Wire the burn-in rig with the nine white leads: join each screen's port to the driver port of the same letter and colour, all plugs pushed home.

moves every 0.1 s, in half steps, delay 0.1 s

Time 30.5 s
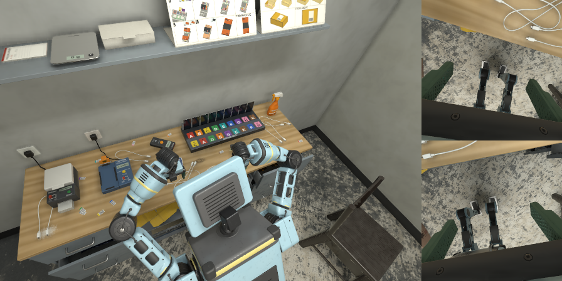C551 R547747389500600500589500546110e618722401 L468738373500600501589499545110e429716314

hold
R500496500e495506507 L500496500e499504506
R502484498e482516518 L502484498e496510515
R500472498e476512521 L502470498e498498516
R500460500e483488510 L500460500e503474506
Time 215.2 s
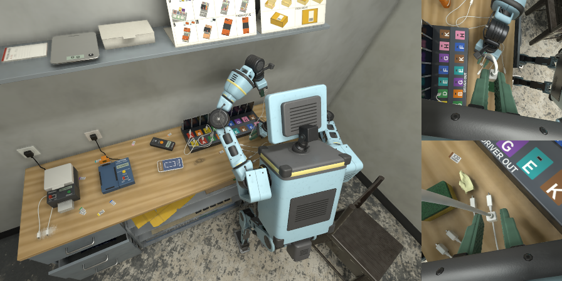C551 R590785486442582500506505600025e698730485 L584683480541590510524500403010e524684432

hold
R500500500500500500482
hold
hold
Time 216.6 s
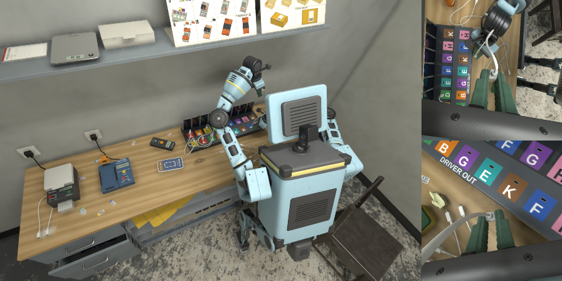C551 R594778505451586515536504593013e698725485 L583688488541591511526500404010e524687434

R504472614505552495500e460478503 L489536544502496502500
R490486612506552499500e444490503 L489536544502496500500
R477498608508552503500e432496500 L492532545500496500500
R470522596509552505500 L492532545500496500500
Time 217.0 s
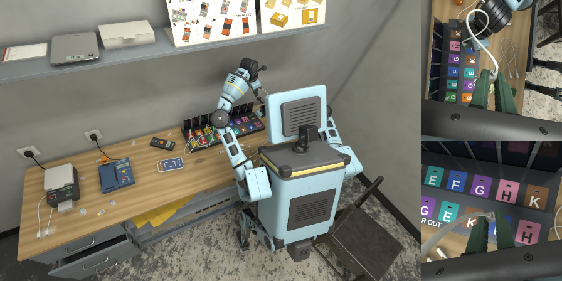C551 R594773530462586535569500572013e690720485 L581696497540591512529500404010e526691437

R468548583509548505500 L489536544500494500500
R473560560511538505500 L489534544
R481562539509528505500 L491532541502496500500
R488552520507518505500 L493528537
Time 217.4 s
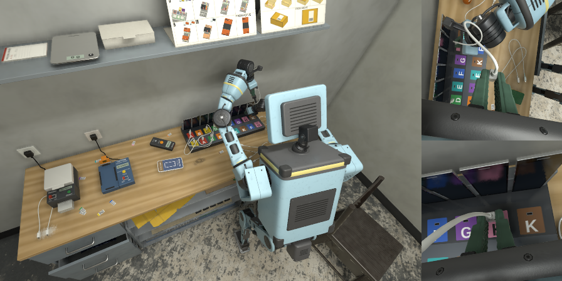C551 R588783546474582551589499546013e673725485 L579703507540591513532500405010e529694440

R495542509 L494524531500496500500
R498526502502502502500 L497516521
R498516500 L498512512
L499506506
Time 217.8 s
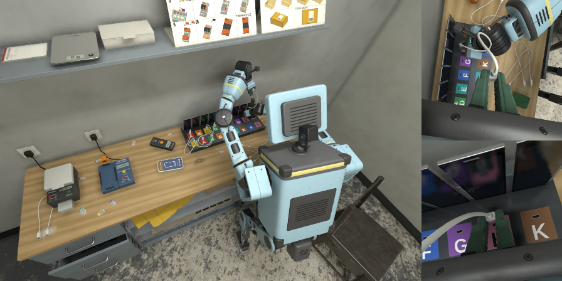C551 R587791548475580555591500541013e669731484 L578708513540591514534500406010e531697443

hold
hold
hold
R507502495496500499500
R511504491496500497500e504492503
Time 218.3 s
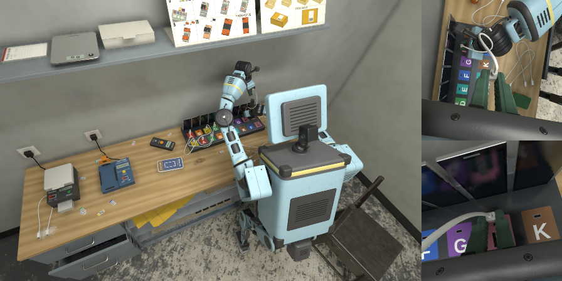C551 R587791548475580555591500541013e669732484 L578709514540591514534500406010e532697443

R509508493e504494501 Le500494496
R504512498
R503508496498500500500
R503506490
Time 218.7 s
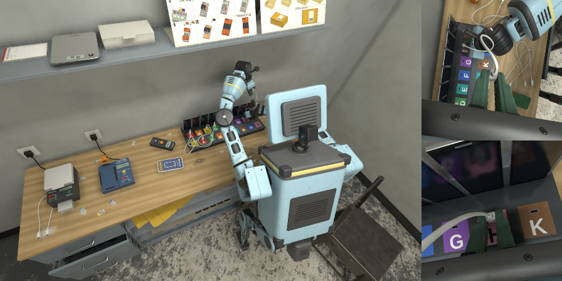C551 R589793547476581553591500541013e670731484 L578708513540591515534500406010e532696443

R501504492
R497506494
R493508495
R493510493
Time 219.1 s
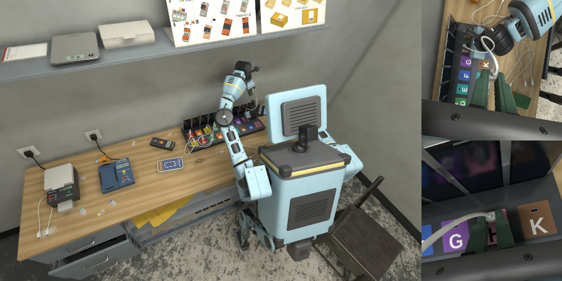C551 R589793547476581554591500541013e670731484 L578709514540591514534500406010e532696443

R500518496
R506526497
R506540497
R504554498
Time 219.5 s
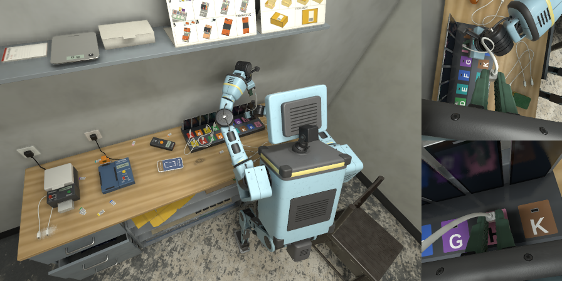C551 R589793547476580554591500541013e670732484 L578708513540591515534500406010e532696443

R504554498
R504552498
hold
hold
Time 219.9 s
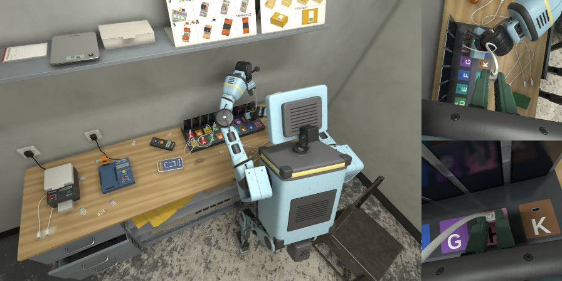C551 R589795547475579556591500541013e670733484 L578708513540591515534500406010e532696443

R504524498
R502504498e496490499
R502498498
hold
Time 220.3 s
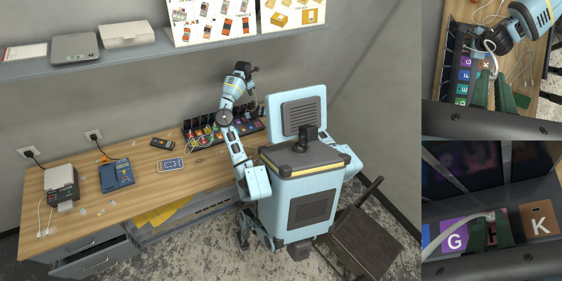C551 R589795547476581553591500541013e670732484 L577709514540591514534500406010e532696443

hold
hold
R500500500500500500500
hold
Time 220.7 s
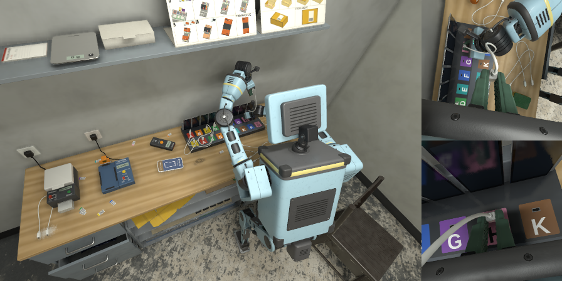C551 R589795547476581553591500541013e670732484 L578708514540591514534500406010e532696443

hold
hold
R502500500500500500510
R502500500500500500508
hold
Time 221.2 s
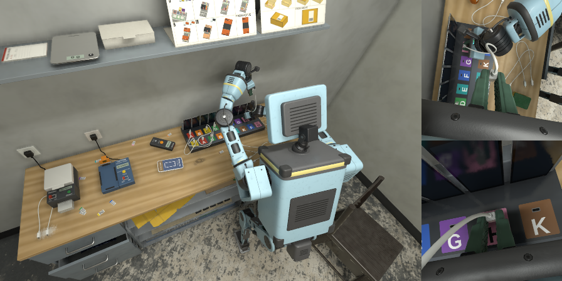C551 R589795547476581553591500541020e670732484 L578708514540591514534500406010e532696443

L500500500
hold
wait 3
R501496496500500500503
R503488492500500500506
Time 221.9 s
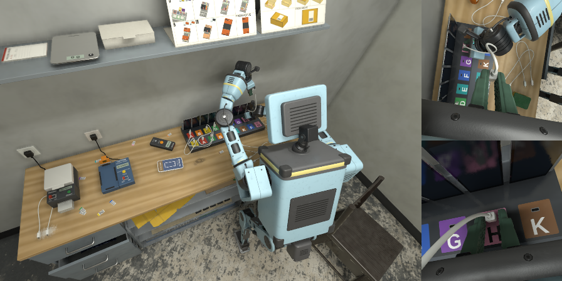C551 R589795547476581553591500541021e670732484 L578708514540591514534500406010e532696443

R508472485
R511458476
R518442468
R528432462e545450504
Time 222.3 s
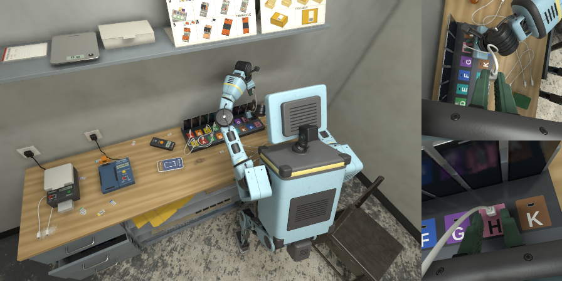C551 R590789543476581553591500541027e674728485 L578708514540591514534500406010e532696443

R541430461 L502500500
R554436461 L504502501
R568444463 L511504507502498500500
R580450466498500498503 L518508514504498500500
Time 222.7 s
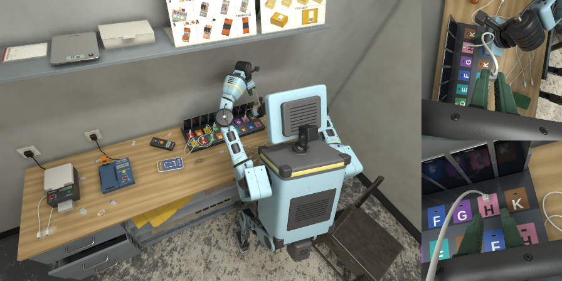C551 R599774535476581554591500541027e686718485 L578709514540591514534500406010e532696443

R587454467496502499500e587466485 L527514521506498497500e508504503
R588458465494502499503e586468479 L536518528507496495500e513510510
R590460463492504497500e588476475 L540518531507496495500
R588460465490504497504e579480472 L544520533507496495500
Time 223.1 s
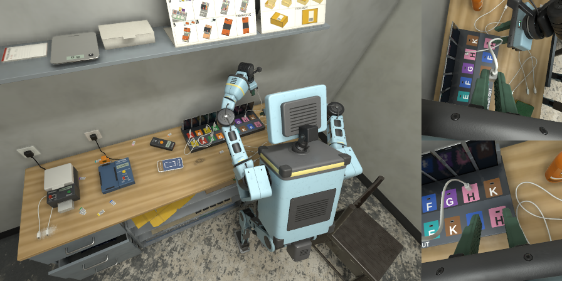C551 R617764527477582552592500540033e705711482 L584711518541589519536503407010e534697444

R588462463487506496500e577480468 L545522535509496495500
R590462461485506496504e574484465 L547522534509496495500
R590460461485506496500e572486461 L545520535509496495500
R588462463485506496504e566490460 L547524534509496495500
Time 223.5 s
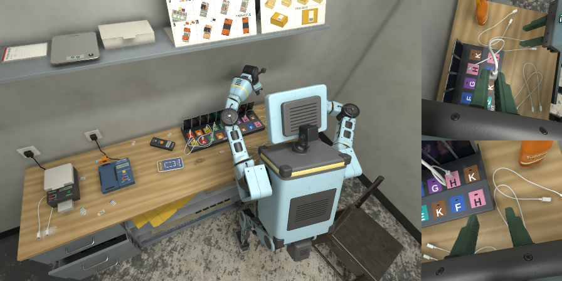C551 R636755518481587546593501536041e722707475 L594716525544586526539507408010e540700447

R588460463487506496500e563490456 L547528536509496493500
R588462461487506494504 L549536536509494493500
R588462461485506494500 L553548538511494493500
R590460461485506494504 L555560539511494493500
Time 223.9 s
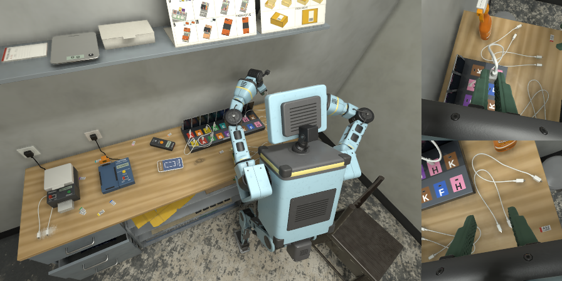C551 R655747509486591538595501532049e737705465 L604722533547582533543511410010e546705451

R588460463487508496500 L553570538511494493500
R586462463487508496500 L553578536511494491500
R576468466487506496500 L542582527507496491500
R563472472489504495503 L529588519503498494500e507548505
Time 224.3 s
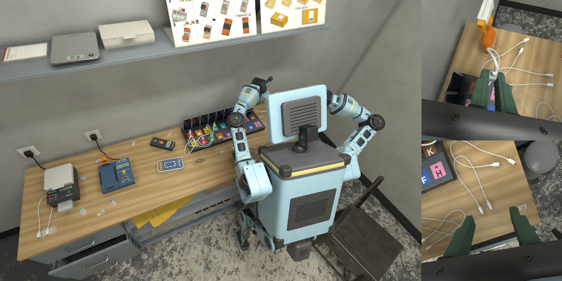C551 R674738501491595530596501527053e748707454 L616737541550576541547516413010e551715454

R544480480493504495500 L511594507500500496500
R529486488496502497500 L500600496496502497500
R513494494 L491602489494504497500
R504498500 L486602486492504497500
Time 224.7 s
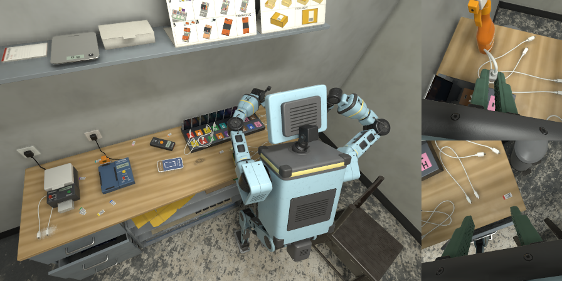C551 R685733496494597525597500524056e752708449 L620758543553574541548514413010e551726455

L483592480490506497500e483546494
L477580477488508498500
L475568475488508498500
L479558476490506497500
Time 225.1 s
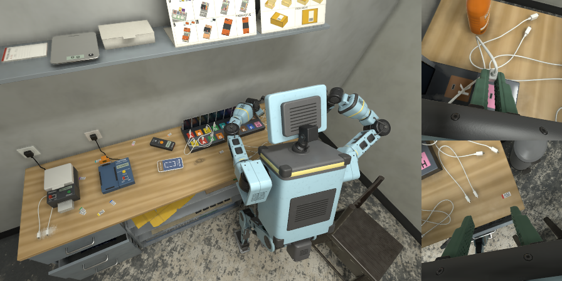C551 R685733496494597525597500524056e753708449 L616778539556576533544506411010e548737454

L484542484494504499500
L491530489496504499500
L495518495
L498512498
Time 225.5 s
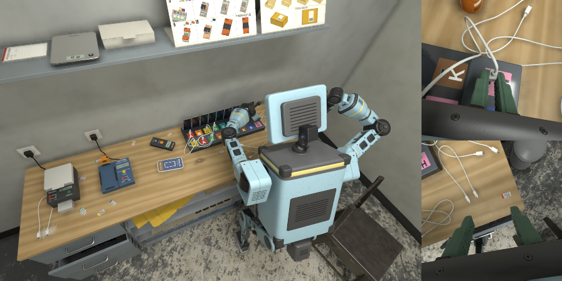C551 R685733496494597525597500524056e753708449 L612788535558577527541501409010e545744452

L498506500
hold
hold
hold
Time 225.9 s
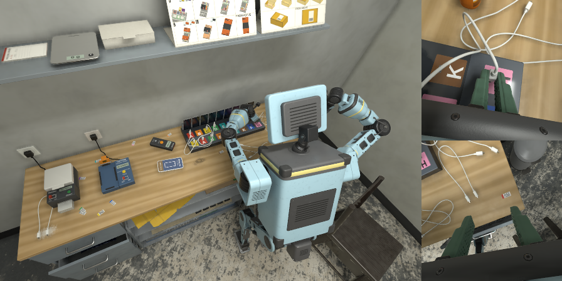C551 R685733496494597525597500524056e753708449 L612790535559577526541500409010e545745452

L500506500497500504500
L498512500495500507500
L500512500497500506500
L500512500
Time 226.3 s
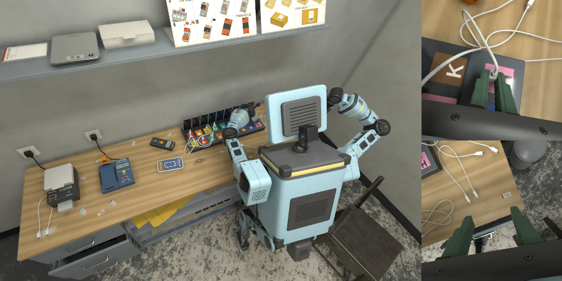C551 R685733496494597525597500524056e753708449 L612791535556579525541500409010e547744452

L504510501
L506508503
L509510505
L509512505
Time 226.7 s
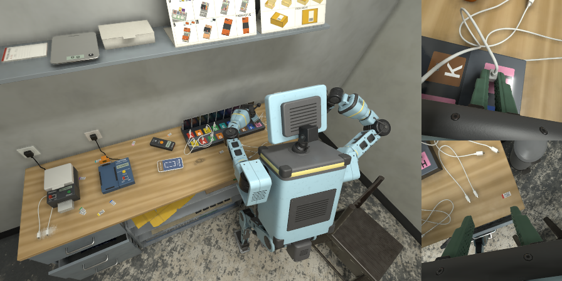C551 R685733496494597525597500524056e753708449 L612792535555580524541500409010e548744453

L500518502
L494528499
L494544499
L496556500
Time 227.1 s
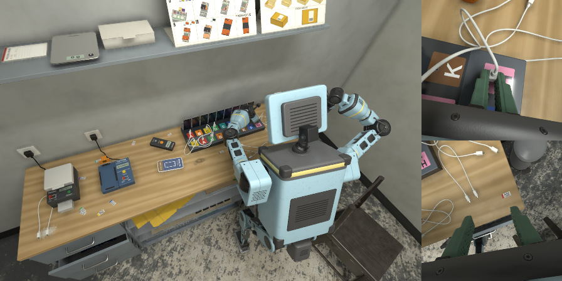C551 R685733495494597525597500524056e753708449 L612793535557578525540500409010e548745452

L498556500
hold
L498548500
hold
L498544500
L498524500e508494503
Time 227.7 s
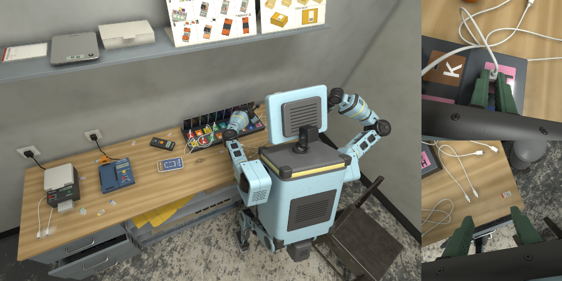C551 R685733495494597525597500524056e753708449 L612794535558577526540501408010e547747452

L498504500e502484504
L500500500e504486501
L500498500
hold
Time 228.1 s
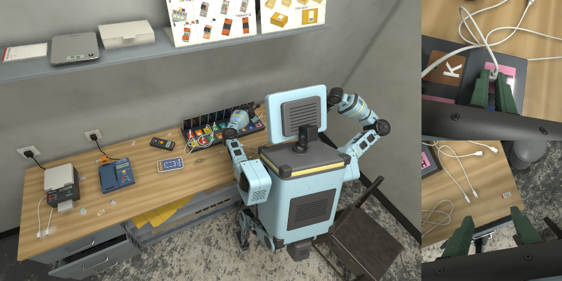C551 R685733496494597525597500524056e753709449 L612794535556579525540500409010e547745452

hold
L498514500
L498526498
L498528498
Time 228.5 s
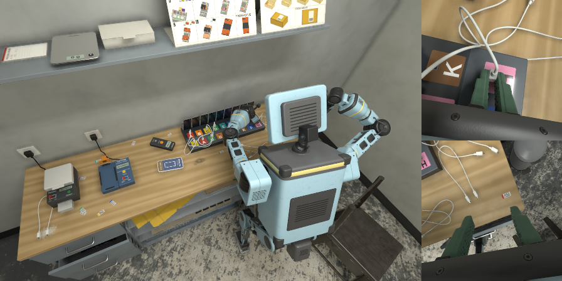C551 R685733496494597525597500524056e753708449 L612794535556579525540500409010e548745452

L498526498
L498516498
L498506498
L498504498
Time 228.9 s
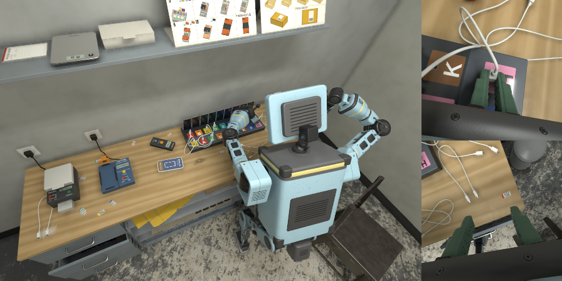C551 R685733496494597525597500524056e753708449 L612794535557578525541500409010e547746452

hold
hold
hold
L498504498498500500510
hold
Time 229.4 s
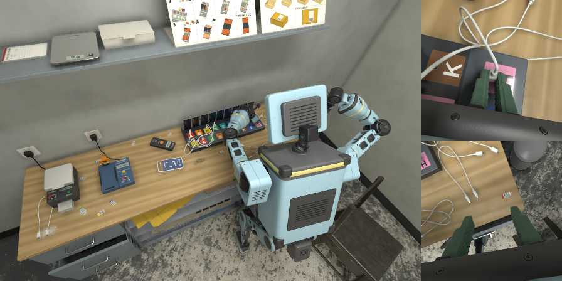C551 R685733496494597525597500524056e753708449 L612794535556579525541500409010e547745452

hold
hold
hold
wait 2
R494502497498500498496 L498494500500500500503
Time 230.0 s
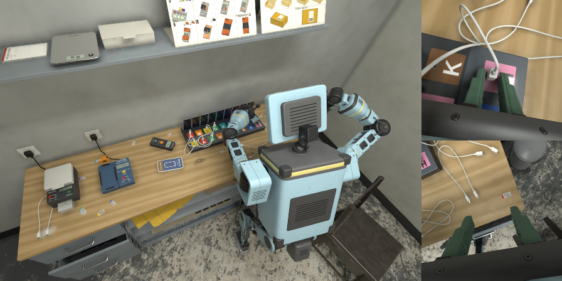C551 R685733496494597525597500524056e753708449 L612794535556579524541499409020e547745452

R485504496496500499488e489484507 L494484499500500500505
R473508493492498497500 L487464496
R464508488489498495491 L483446492
R462510487487498496500 L478428487
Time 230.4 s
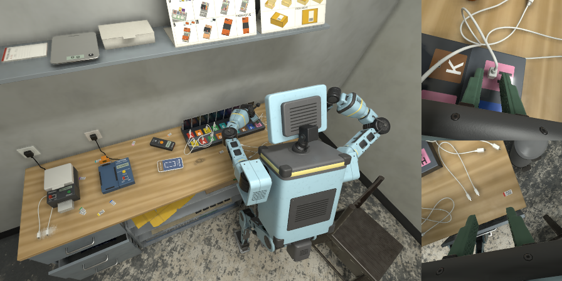C551 R682734495495598521597499525044e750706451 L610790534556579524541499409025e545743452

R464510488487498496496 L474416483498496502503e457452493
R473508491490498497500 L466422472492490503500e450448488
R481506492494498499500 L457432461488484503500
R489504495 L443450449487478506500
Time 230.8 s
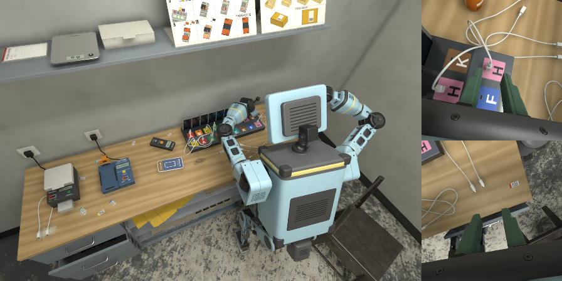C551 R675736493498599513596498526030e744703457 L605773530554581525544498410028e536734451

R496500499 L436462439485474506505
L429468434483472506500
L427468432483470508503e432462456
L427470432483468508500e438460453
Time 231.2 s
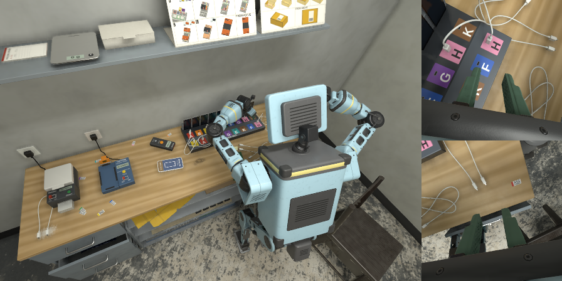C551 R673736492498599512596499527030e743702457 L591764518545585525561491421033e520727443

L427470432485468508503e441462449
L427468432485468508500
R500502500 L427470432485468508500
L427468432487466508500
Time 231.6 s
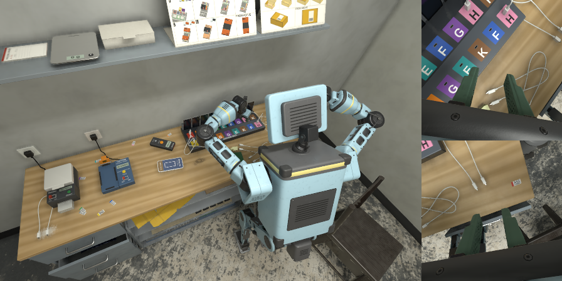C551 R673736492498599512596499527030e744702457 L575757503534591526579488439039e506719432

L427468432489466507505
L427468432491466507500e458476435
L427468432491466507503e462476434
L427468432491466507500e466480434
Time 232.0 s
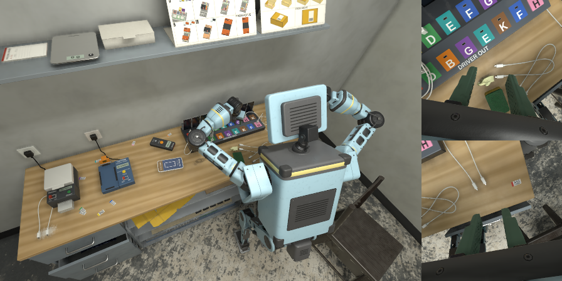C551 R673736492498599512596499527030e744702457 L558750489522594526592489463044e496714419

L427468434493466507503
L427470432495466509500
L427468432495466509503
L427468434497464508500
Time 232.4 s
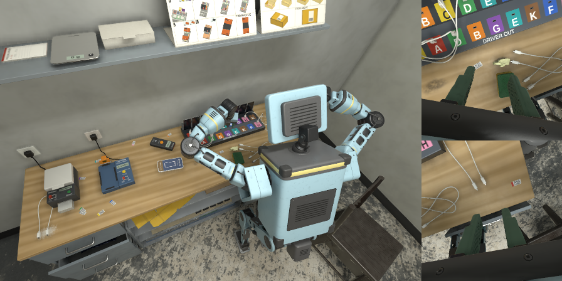C551 R673736492498599512596499527030e744702457 L542743474510596526599493489050e488711404

L430468436497466508500
L436472441499470506500
L445476450499474506503
L461482465499480504500
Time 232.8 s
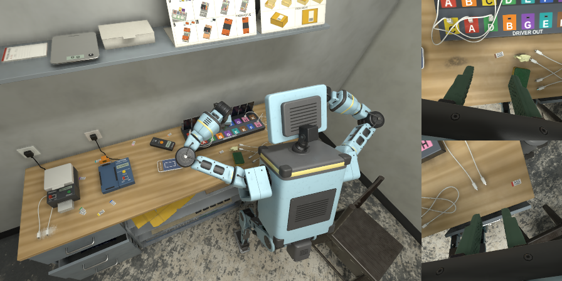C551 R673736492498599512596499527030e744702457 L527736460498597526599498514053e484711389

L475488479500488502500
L489496489500494502500
hold
hold
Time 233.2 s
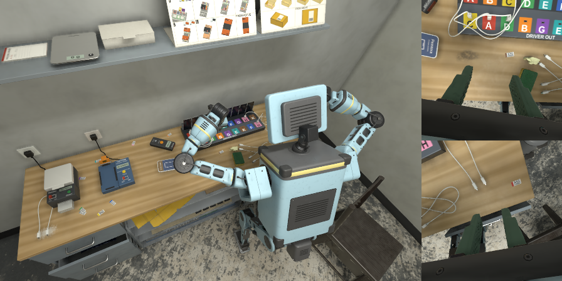C551 R673736492498599512596499527030e744702457 L521733454494597525597500525056e482712384

hold
B500498502
B501493508
B502485516
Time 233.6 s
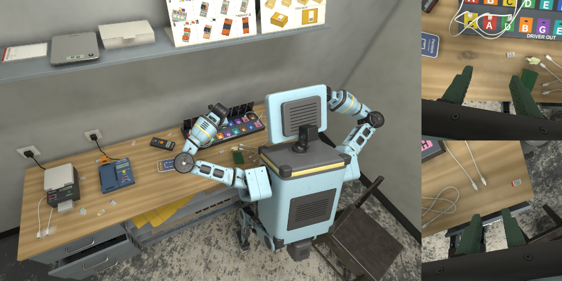C551 R673736492498599512596498527030e744702458 L521733454493597525597500525056e483712384

B503477522
R504502501498500500500 B503472527
B503470530
R500500500 B504470531
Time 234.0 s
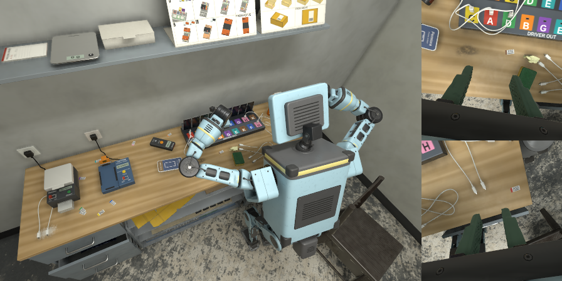C551 R674736498498599511594499533030e746702468 L524733451492597525595500531056e491712378

B504471529
B503476525
B502483518
B501490510
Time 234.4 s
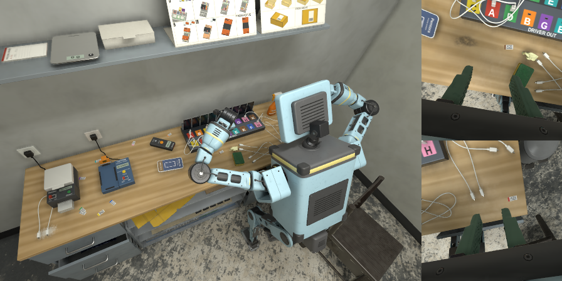C551 R675736507497599510591499541030e749702483 L530733446490597524592500539056e502712371

hold
hold
hold
hold
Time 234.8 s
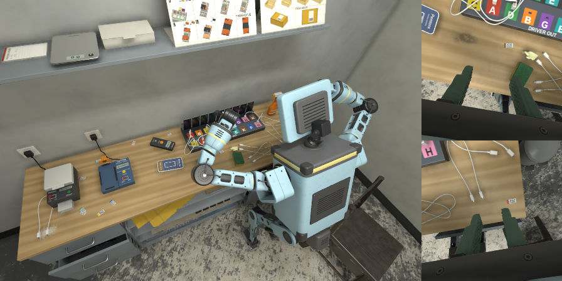C551 R674736508497599510590499543030e749702486 L530733445489597524591500541056e505712369

hold
R498512498496500499500
R494526497493498495506
R489546495487496492500
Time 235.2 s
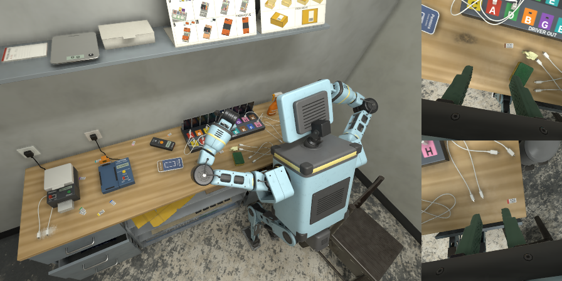C551 R674737508497600509590499543030e749702486 L530733445489597524591500541056e504712369

R485564492483496490508
R480582488476496489500
R478594489472494485507e458524531
R478600487472494483500e452524532
